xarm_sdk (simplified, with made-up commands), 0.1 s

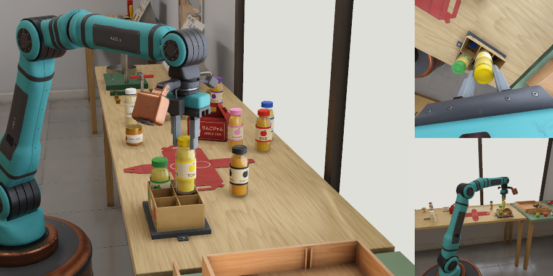R 703 -447 198, 0 0 -100, 89 -45 0, 39. Base. Camera 898 -1810 656, -10 95 -31, 99 11 0
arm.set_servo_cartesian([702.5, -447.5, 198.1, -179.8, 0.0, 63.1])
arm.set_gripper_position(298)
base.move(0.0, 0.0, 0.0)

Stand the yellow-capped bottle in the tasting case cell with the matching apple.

arm.set_servo_cartesian([702.2, -447.8, 170.5, -179.8, 0.0, 63.1])
arm.set_gripper_position(222)
